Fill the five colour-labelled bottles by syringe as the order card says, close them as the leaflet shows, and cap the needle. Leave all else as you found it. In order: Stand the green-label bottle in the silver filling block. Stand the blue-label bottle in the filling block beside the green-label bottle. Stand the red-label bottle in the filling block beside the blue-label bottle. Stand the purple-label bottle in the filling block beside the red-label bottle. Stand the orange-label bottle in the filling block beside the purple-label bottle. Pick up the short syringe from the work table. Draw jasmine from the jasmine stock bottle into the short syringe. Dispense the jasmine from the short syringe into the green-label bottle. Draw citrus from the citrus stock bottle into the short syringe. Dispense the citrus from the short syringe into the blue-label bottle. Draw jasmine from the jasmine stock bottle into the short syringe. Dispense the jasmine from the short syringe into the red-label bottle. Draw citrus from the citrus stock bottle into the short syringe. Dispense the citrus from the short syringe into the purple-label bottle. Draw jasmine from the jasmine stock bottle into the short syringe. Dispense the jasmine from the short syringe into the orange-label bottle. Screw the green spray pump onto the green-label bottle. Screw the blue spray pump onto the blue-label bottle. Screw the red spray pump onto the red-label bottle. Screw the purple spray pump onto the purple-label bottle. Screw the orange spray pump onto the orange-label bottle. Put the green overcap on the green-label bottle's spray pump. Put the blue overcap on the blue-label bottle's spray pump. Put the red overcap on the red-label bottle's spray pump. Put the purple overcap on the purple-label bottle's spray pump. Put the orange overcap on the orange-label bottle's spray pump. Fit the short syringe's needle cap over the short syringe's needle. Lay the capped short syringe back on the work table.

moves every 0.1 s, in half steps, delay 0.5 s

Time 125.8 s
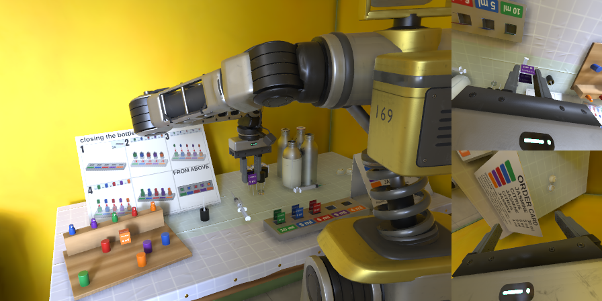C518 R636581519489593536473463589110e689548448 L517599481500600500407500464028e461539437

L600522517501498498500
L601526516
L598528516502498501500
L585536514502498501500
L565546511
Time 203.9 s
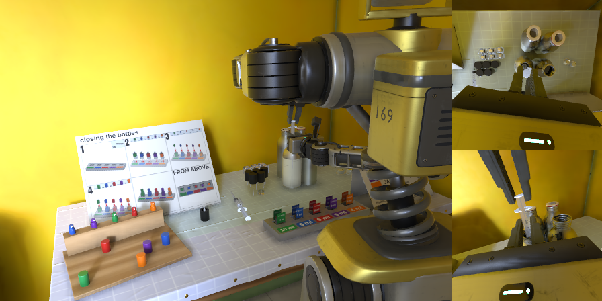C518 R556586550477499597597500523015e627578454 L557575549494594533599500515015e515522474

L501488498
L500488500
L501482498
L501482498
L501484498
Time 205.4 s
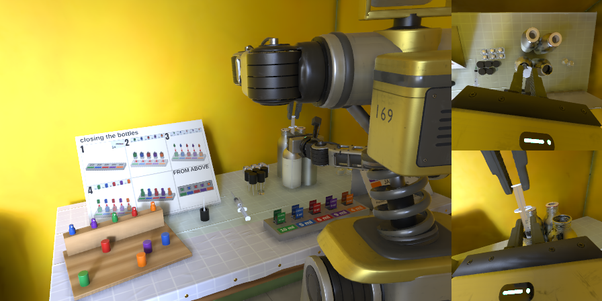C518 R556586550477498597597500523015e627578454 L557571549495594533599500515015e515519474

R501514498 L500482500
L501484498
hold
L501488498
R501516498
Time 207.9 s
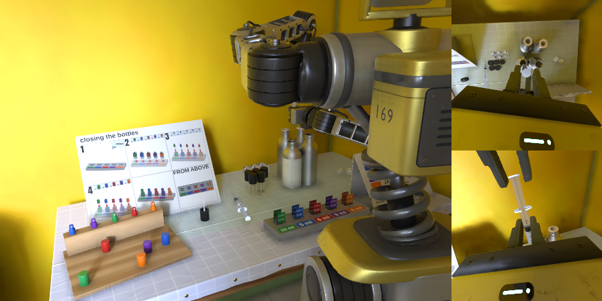C518 R557562546474501597597500526015e632576457 L557544546496594534599500510025e513506473

R508538396500474500500 L512538397497536501500
R508538396500474500500e560500441 L513540395497536501500
R507536398500476500500e556496444 L511540396498536499500
R506538407502478501500e546494444 L510540407498532499500
R505542421502482501500 L508542421498528499500
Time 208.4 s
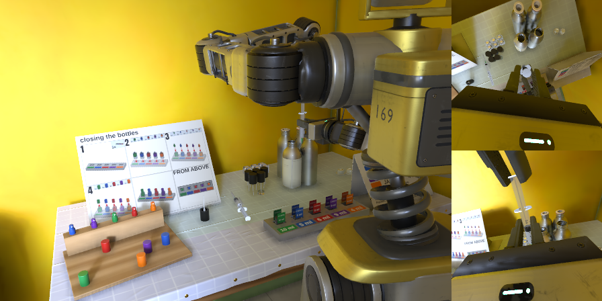C518 R559569520454501589589500546015e650581444 L560551519507594534598500479025e492511468

R503544449500488500500 L506546448497518501500
R500542478 L503544478499508502500
R501528496500498500500 L502528494
R501512498 L501510496498502499500
hold
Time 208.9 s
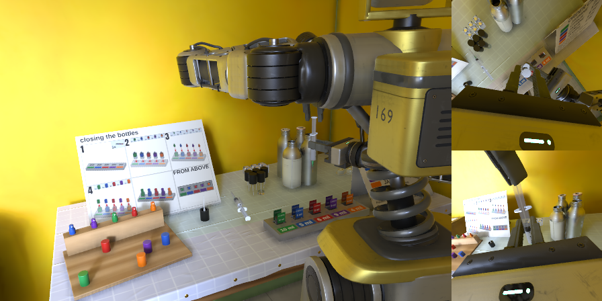C518 R561579492436501577577500564015e665581428 L562561492518594530586500448025e482517463

R500500500 L500500500
R499500502
R499512502 L499512502
R501528503 L499526502500500500497
R499532502 L499532502
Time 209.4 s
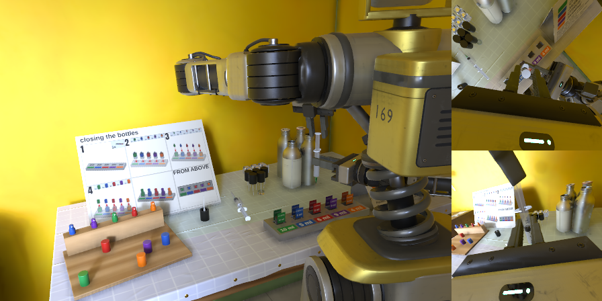C518 R562587485431501573573500569015e667581421 L563569485520594527581500441025e481522462

R500530500499500502500 L500530500
R501520498 L500518500
L500506500
hold
L500500500500500500486
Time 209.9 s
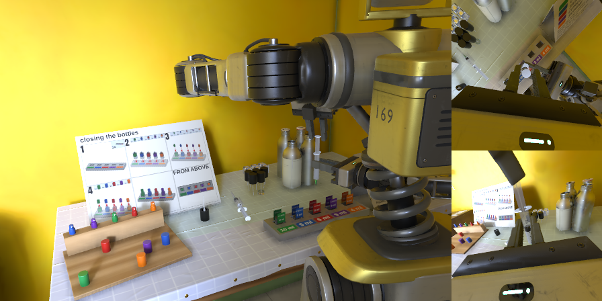C518 R562590486431501573573500569015e666582420 L563572485520594527580500441022e480524462

hold
hold
hold
hold
R500498500 L500504500
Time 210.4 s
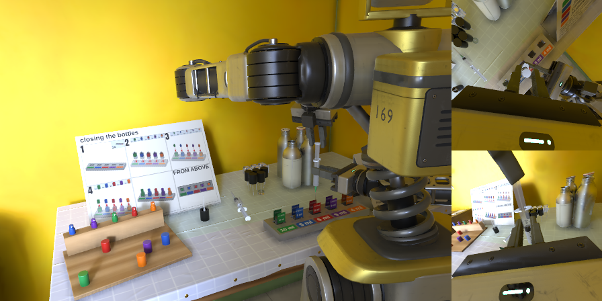C518 R562594486431501573573501569015e666582419 L563576485520594527580500441022e480526462

R500496500 L500508500
R500494500 L500512500
L498514499
R499492502 L498514499
L498514499
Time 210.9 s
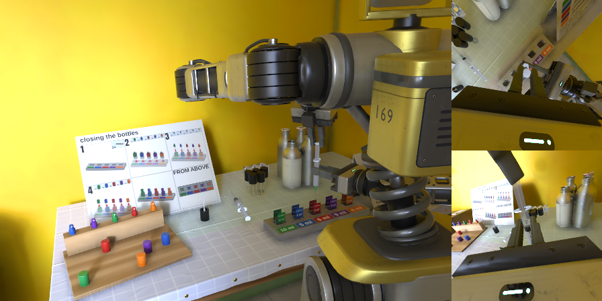C518 R562594486431501573573501569015e666582419 L563576485520594527580500441015e480526462

L500514500
L498514499
L498516499
L499516497
L499516497
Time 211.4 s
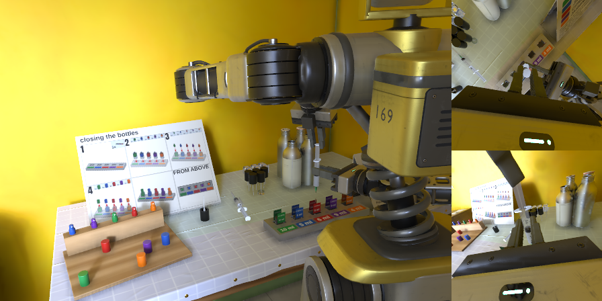C518 R562595486431502573573501569015e666582419 L563577485521594528580500441015e480526461

L499516497
L499516497
L499516497
L499516497
L498516499
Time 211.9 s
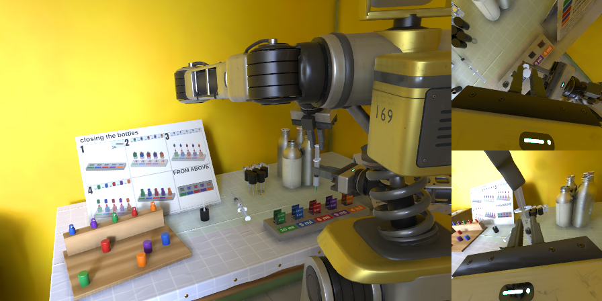C518 R562594486431502573573501569015e666582419 L563578486521594528580500441015e480527461

L498516499
L499516497
L499516497
L499516497
L499516497
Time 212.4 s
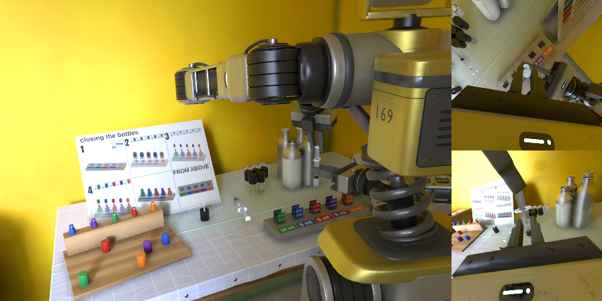C518 R562594486431501573573501569015e666582419 L563579486521594528580500441015e480528461

L499516497
L498516499
L498516499
hold
L499514497
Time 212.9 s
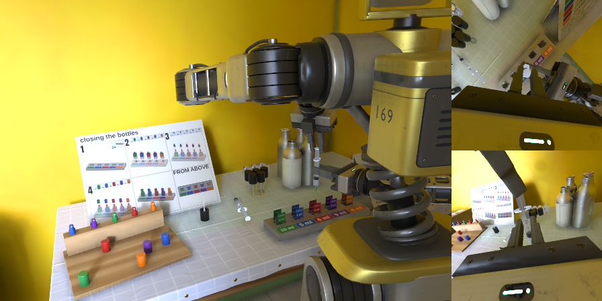C518 R562594486431501573573501569015e666582419 L563580486521594528580500441015e480528461

hold
hold
hold
L501516498
L501520498
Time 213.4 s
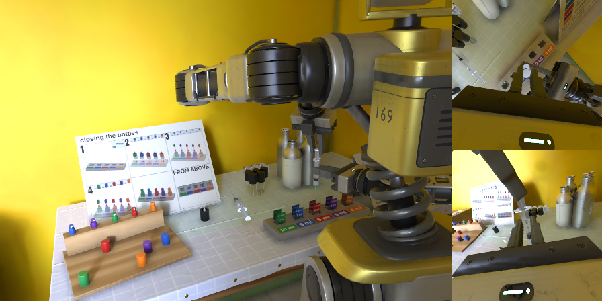C518 R562594486431501573573501569015e666582419 L563581486521594528580500441015e480529461

L498520499
L498518499
L498518499
hold
L499516497
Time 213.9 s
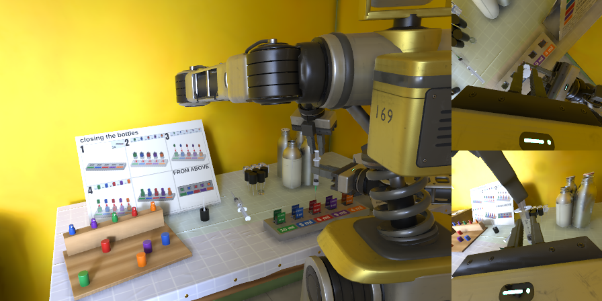C518 R562594486431501573573501569015e666582419 L563582486521594528580500441015e480529461

L499518497
hold
R498496499
hold
hold
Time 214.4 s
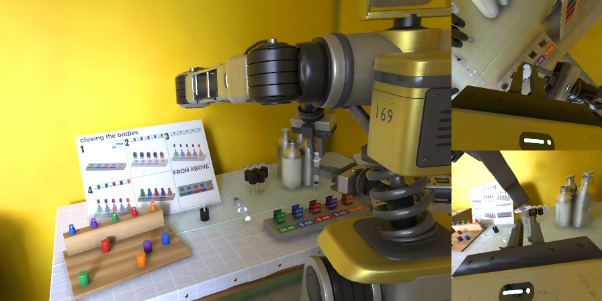C518 R562594486431502573573501569015e666582419 L563584486521594528580500440015e480530461

R500496500
L499508497
R500498500 L498506499
R500500500 L500504500499500502510
L500502500
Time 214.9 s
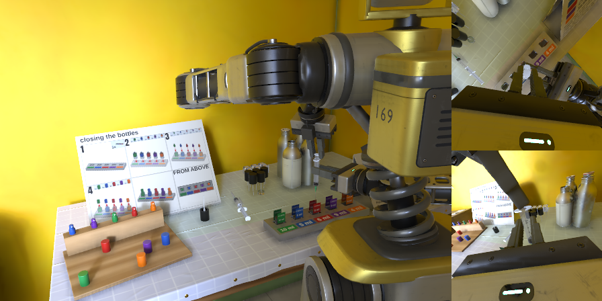C518 R562594486431501573573501569015e666582419 L563585486521594528580500441015e480530461

hold
hold
R501500498 L501496498
R500480500 L501476498
R501454506 L501452503501498498500
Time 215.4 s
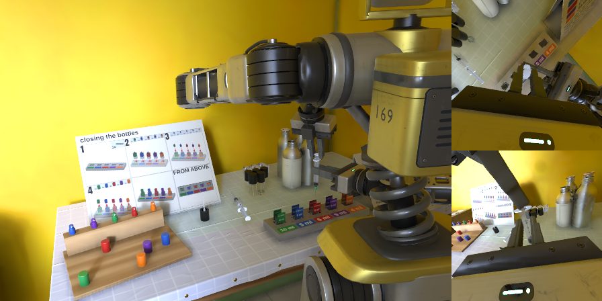C518 R562594486431501573573501569015e666582419 L563585486520594528580500441017e481530461

R504440522500506500500 L501438523501494498500
R508438544500514500500e496496538 L506436545501490498500
R510444570500520500500e484500552 L512444571504486498500
R512452588501524498500e472502556 L514452589507482497500
R514456597501528498500e463504554 L514454597507480497500
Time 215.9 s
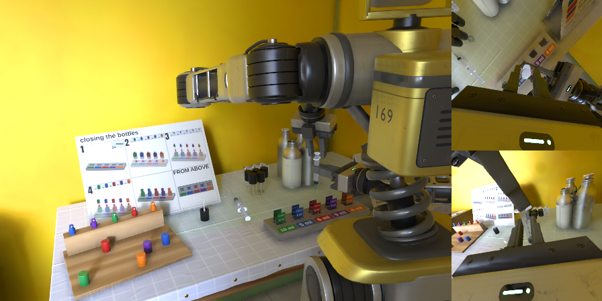C518 R562592486431500573573501569015e666582419 L563583485520594527580500441025e481529461

R517456596500530500500e458502554 L512454596508478496500
R517456596500528500500 L512454596508478496500
R517456596500528500500 L514454597507480497500
R515456595500528500500 L514454597508480498500
R516456593500528500500e447486556 L514456597508478498500
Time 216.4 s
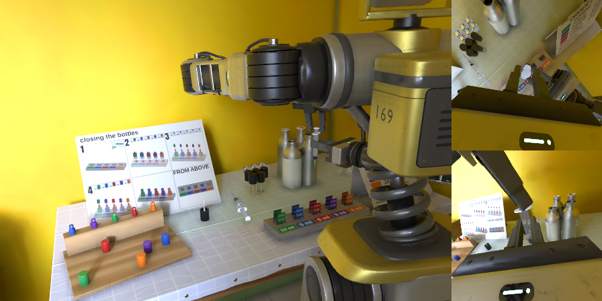C518 R564577500442500582582500558015e663582429 L565567500519593532586500450025e485521465

R518456595500528500500e446480558 L514454597508478498500
R518456595500528500500e443476555 L514456597508480498500
R514462589500526500500e443474551 L513462591508480498500
R512474578500524500500e449474543 L510472582508482498500
R508502552500516500500 L506500555507488500500
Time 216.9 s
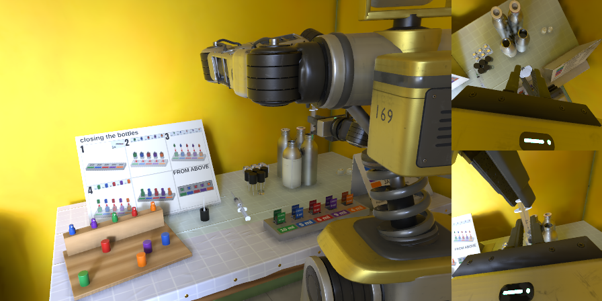C518 R568565527466500594594500534015e650582444 L569555526514590541595500468025e498515471

R505524525500508500500 L504524529504494501500
R502522508 L502524511
L501508503
R501502498
hold
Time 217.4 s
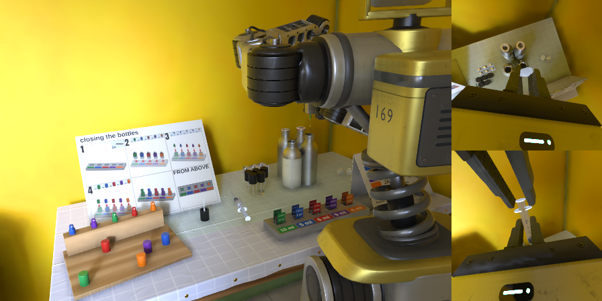C518 R572554552490500600600500510015e635575458 L572544551507588548599500486025e518509474

hold
hold
R498518499 L500518500
R499538497 L501538498
R498554499 L500556500
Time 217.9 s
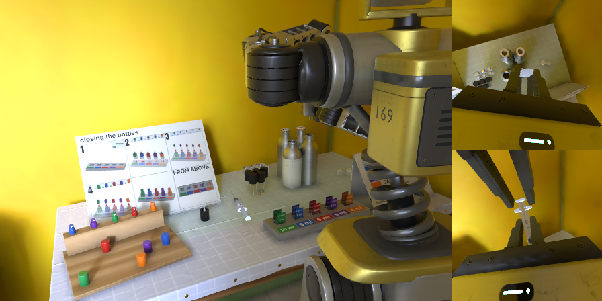C518 R573558555494500600600500506015e633575459 L573548554505587550599500489025e522510474

R500562500 L500562500501500498497
R500566500 L500566500
R501566498 L498566499500500500500
R500558500e499504494 L500558500
R500546500 L500544500
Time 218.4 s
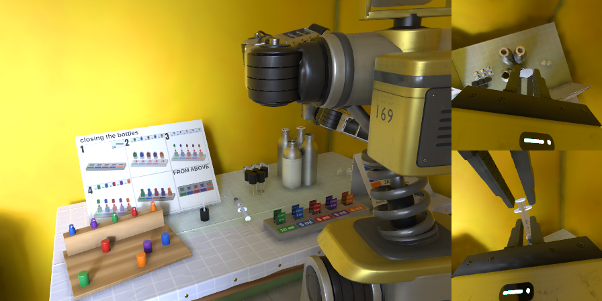C518 R573562555494500600600500506015e633576457 L573552554505587549599500489025e522512474

R500524500 L500524500
hold
hold
L500500500500500500486
hold
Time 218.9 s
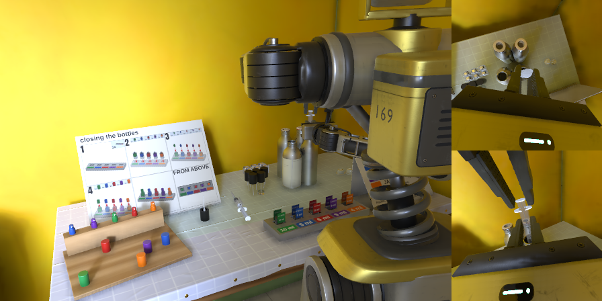C518 R573580555494500600600500506015e632579454 L573570554506587550599500489022e521522474

R500500500
hold
hold
R500504500 L500496500
R500508500 L500494500
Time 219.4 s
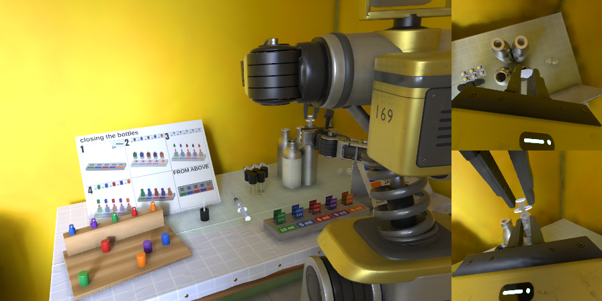C518 R573582554494500600600500506015e631579453 L573572554506586550599500489016e520522474

R500512500 L500490500
L502486501
R503512499 L502484501
hold
L500486500
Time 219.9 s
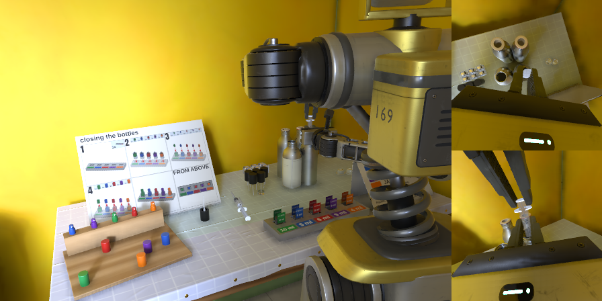C518 R573582554494500600600500506015e631579453 L573572554506586550599500489015e520522474

L500486500
L500486500
hold
L500488500
L500488500
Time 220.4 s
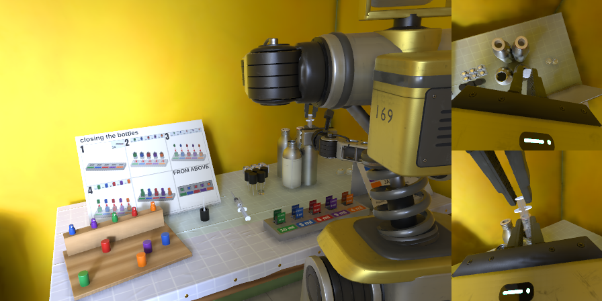C518 R573582555494499600600500506015e631579454 L573571554505587549599500489015e521522474

L500488500
L500488500
L501482498
L501482498
L501484498
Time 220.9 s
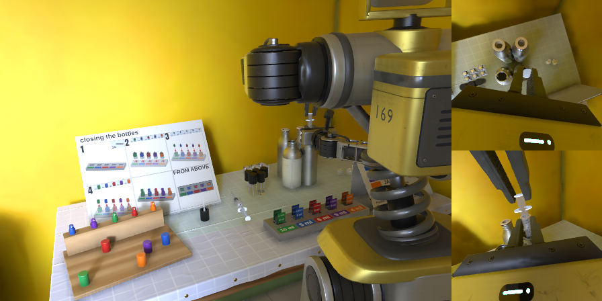C518 R573582555494498600600500506015e631579454 L573570554505587550599500489015e521521474

hold
L501488498
L501488498
L501488498
L501488498
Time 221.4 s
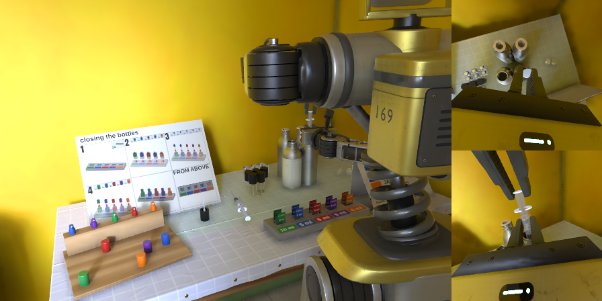C518 R573581555494498600600500506015e631579454 L573568554505587550599500489015e520520474

L501488498
L500488500
L500488500
L500486500
hold
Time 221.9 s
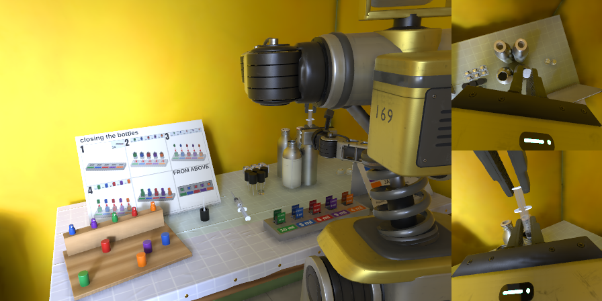C518 R573581555494498600600500506015e631579454 L573567554505587550599500489015e520520474

L501488498
L501488498
L501488498
L500488500
L500488500
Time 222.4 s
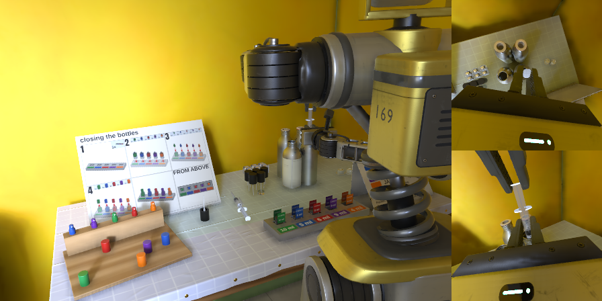C518 R573581555494498600600500506015e631579454 L573565554505587549599500489015e520519474

L500488500
L501488498
L501488498
hold
L500490500
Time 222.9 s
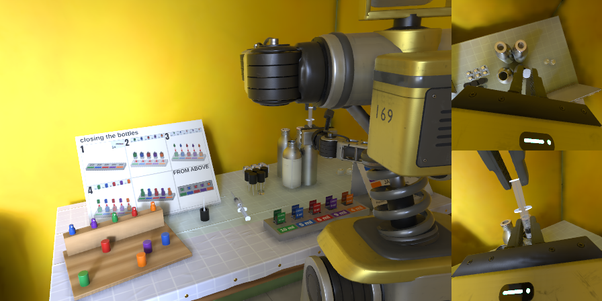C518 R573581555494498600600500506015e631579454 L573564554505587549599500489015e520518474

L500488500
L500488500
L499488497
L499488497
L500490500
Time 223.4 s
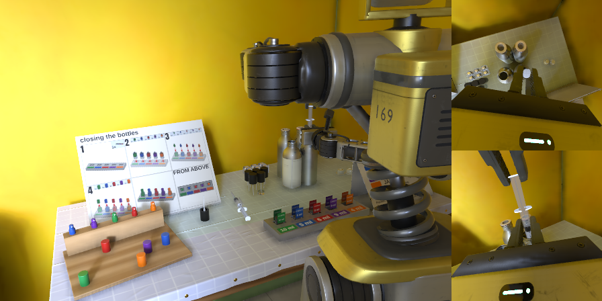C518 R573581555494498600600500506015e631579454 L573563554505587550599500489015e520518474

hold
L500492500
hold
hold
hold
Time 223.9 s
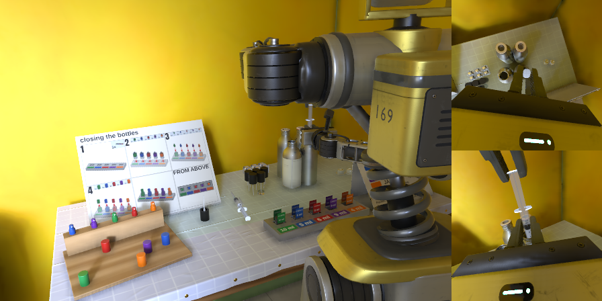C518 R573581555494498600600500506015e631579454 L573562554506587550599500489015e520517474

L501486498
R501512498 L501480498
L501480498
L500484500
R502516497
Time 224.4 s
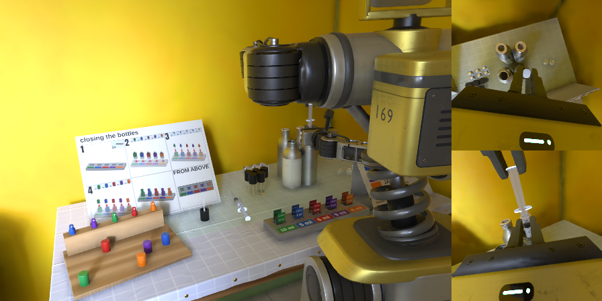C518 R573582555494499600600500506015e631579454 L573561554506587550599500489015e520517474

R502514497 L500492500
R502510497
R501508498 L502506501500500500510
hold
R501504498
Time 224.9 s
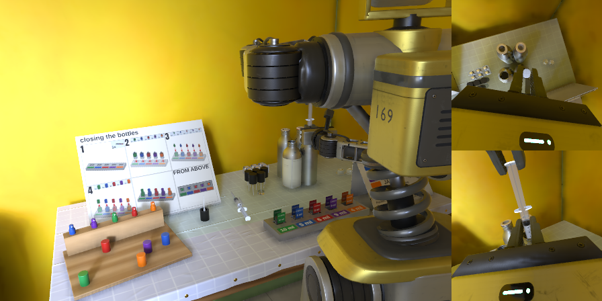C518 R573581555494498600600500506015e631579454 L573559554505587549599500489015e520516474

hold
R500494500 L497500498
R500474500 L498478499
R500450500 L500452500
R502430501 L501430498
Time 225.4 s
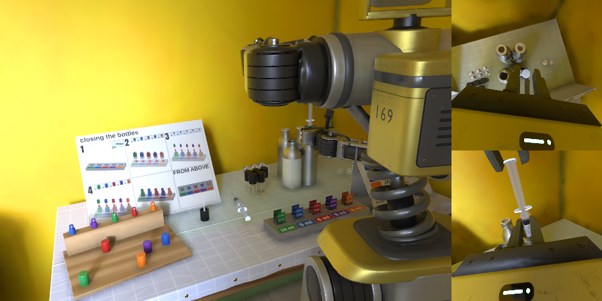C518 R573582555494500600600500506015e631579453 L573559554506587550599500489025e521516474

R500418500 L500420500
R500414500e504484522 L500416500
R499422494500498500500e509484523 L501424491e509468497
R502458462500490500500e529502496 L503458461497504501500
R504496427500484500500e553520466 L504498427494510501500
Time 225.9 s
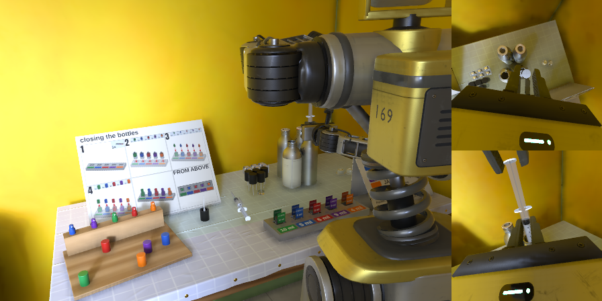C518 R573576554494500600600500506015e632578454 L573554554506587550599500489025e521513474

R503524407500478500500 L504526409493512503500
R505538401502476501500 L507540401492512502500
R506546400502476501500 L507548398490512500500
R504546399500476500500e571510435 L505548397492512502500
R504544399500476500500e570502436 L507548398491512503500
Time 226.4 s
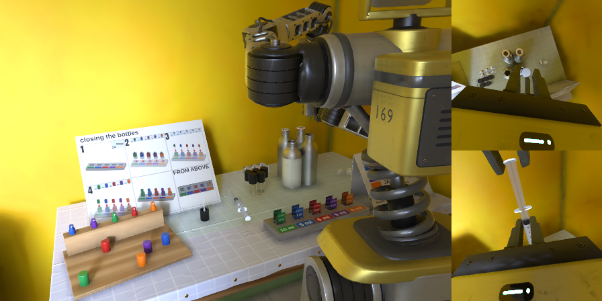C518 R573557551491501600600500509015e635576457 L574535550506587549599500488025e521504473

R506544400500476500500e568498433 L507548398489512502500
R504546399500474500500e565492430 L508550396489512502500
R503546400502476501500e559488431 L506548400491512503500
R503546410502478501500 L506548410492510502500
R504546427500482500500 L505550426493508503500
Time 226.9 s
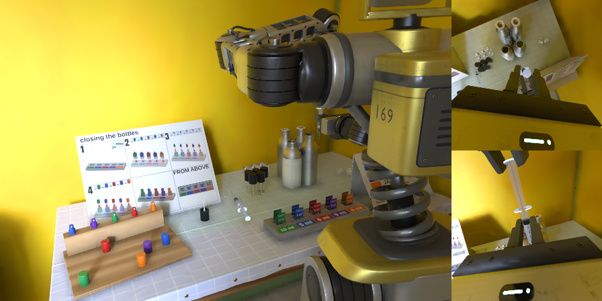C518 R574567525470501595595500530015e654582440 L575544524510590543597500477025e505509472

R502546455500490500500 L503550453494506501500
R501544481500494500500 L502544479
R499526494 L502526494
R500510500 L501508498
hold
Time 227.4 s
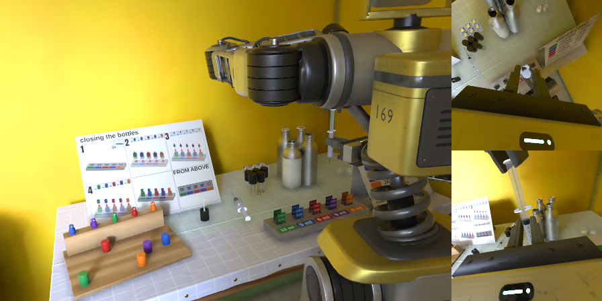C518 R576579498449500586586500551015e670579422 L577556498512593535594500466025e499515471

R500500500
R500502500 L499504502
R502514501 L497516501
R502528501498500499500 L497528501499500502497
R500532500 L500532500
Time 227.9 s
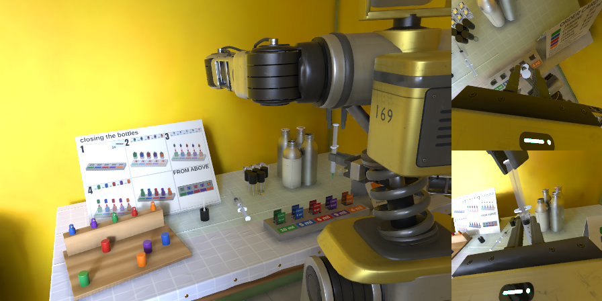C518 R576587492444500583583500556015e672579417 L577565491513594532593500464025e498520471

R500530500 L500528500
R500520500 L500516500
L500506500
hold
L500500500500500500486
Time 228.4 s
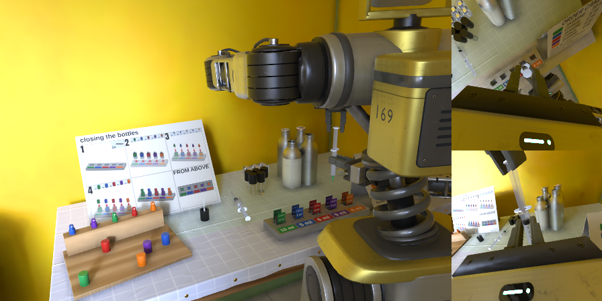C518 R576590492445501583583500555015e671579416 L577568491512594532593500464022e498521471

hold
hold
hold
hold
R500498500 L500504500
